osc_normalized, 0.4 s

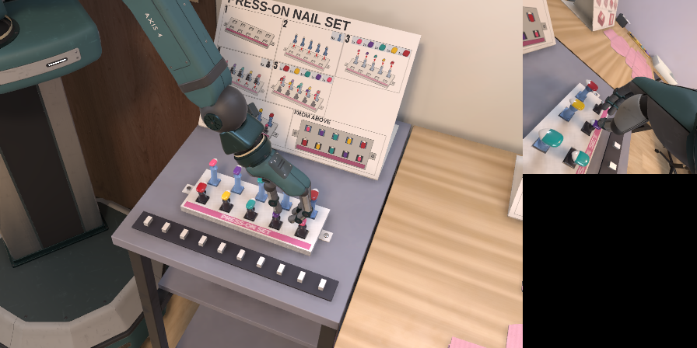R 566 364 55, 0 0 -100, 83 56 0, 16, tips 15 31 124, 24 62 125, 6 63 126. Base. Camera 1100 -26 828, -59 37 -72, 51 86 2

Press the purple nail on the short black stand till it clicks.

[-0.002, -0.001, -0.022, 0.000, 0.000, 0.000, 0.67, 0.000, 0.000, 0.000, 0.000, 0.000, 0.000, 0.000, 0.000, 0.000, 0.000, 0.000, 0.000]
